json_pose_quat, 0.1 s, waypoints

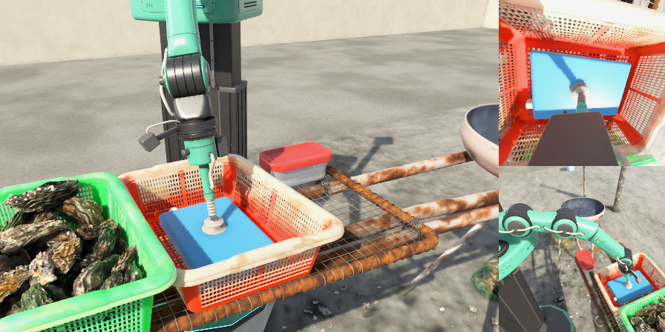R 568 322 32, 12 19 -97, 50 84 22, 0. Camera 1137 578 449, -86 -29 -42, -32 95 0
{"arm": {"position": [0.568, 0.322, 0.032], "rotation": [0.031, 0.263, 0.958, 0.108], "gripper": 0.000}}

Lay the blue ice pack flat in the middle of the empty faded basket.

{"arm": {"position": [0.570, 0.324, 0.029], "rotation": [0.037, 0.262, 0.958, 0.112], "gripper": 0.040}}
